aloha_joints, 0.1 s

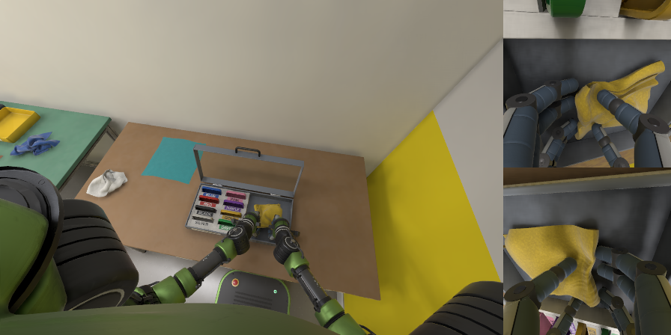R joints -39 -19 90 -53 -28 -100, 381 -32 869, 26 21 -94, -96 -1 -26, 21, tips 0 -21 145, 12 17 147, -12 19 146. L joints -36 -20 91 -52 -25 -103, 380 41 870, 25 -22 -94, 96 -2 27, 22, tips 0 21 146, 12 -19 147, -12 -19 147. Torso joints 833. Base. Camera 99 13 1825, 52 10 -85, 19 -98 0
[-0.634, -0.352, 1.587, -0.899, -0.443, -1.801, 0.18, 0.000, 0.021, 0.146, 0.012, -0.019, 0.147, -0.012, -0.019, 0.147, -0.675, -0.334, 1.573, -0.931, -0.490, -1.749, 0.17, 0.000, -0.021, 0.145, 0.012, 0.017, 0.147, -0.012, 0.019, 0.146, 0.833, 0.000, 0.000, 0.000]

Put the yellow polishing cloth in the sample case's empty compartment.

[-0.619, -0.348, 1.601, -0.783, -0.460, -1.915, 0.17, 0.000, 0.020, 0.145, 0.012, -0.019, 0.146, -0.012, -0.018, 0.147, -0.676, -0.329, 1.582, -0.868, -0.517, -1.804, 0.16, 0.000, -0.020, 0.145, 0.012, 0.015, 0.147, -0.012, 0.019, 0.146, 0.833, 0.000, 0.000, 0.000]
